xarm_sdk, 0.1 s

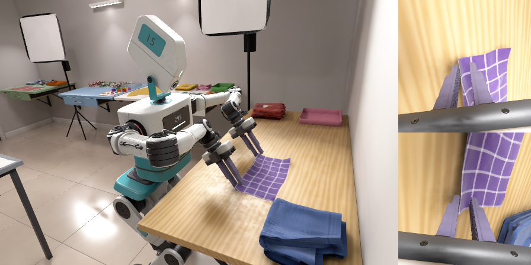R 440 -57 805, 55 0 -83, 83 -1 55, 20. L 442 217 807, 56 -1 -83, 83 0 56, 20. Base. Camera 741 -829 1369, -47 80 -38, 87 48 -8
right.set_servo_cartesian([439.6, -56.7, 805.3, 146.3, -0.1, 89.7])
right.set_gripper_position(132)
left.set_servo_cartesian([442.0, 217.2, 806.6, 146.0, 0.3, 89.8])
left.set_gripper_position(133)
base.move(0.0, 0.0, 0.0)

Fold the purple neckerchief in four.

right.set_servo_cartesian([440.2, -57.3, 805.8, 146.3, -0.1, 89.7])
left.set_servo_cartesian([442.0, 217.1, 807.2, 146.0, 0.3, 89.8])
base.move(0.0, -0.1, 0.0)
